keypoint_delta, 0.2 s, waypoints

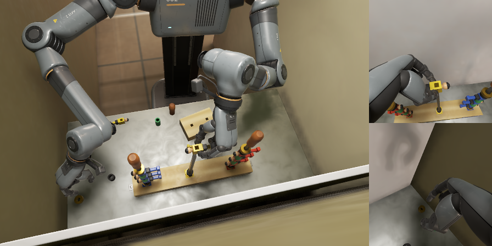R -308 779 117, 10 99 -10, -83 3 -55, 26, tips 17 17 123, 26 75 125, 6 43 74, -13 40 67. L 71 573 185, -45 88 -11, -42 -10 90, 7, tips 17 -29 124, 25 -60 124, 6 -45 64, -14 -43 57. Camera 949, 4 91 41, 100 -4 0

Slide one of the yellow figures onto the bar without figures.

R501499500504500503496501498t500499500i500500500m500500500r500500500 L501512500503500495497499507t501493498i499506498m500500500r500501501
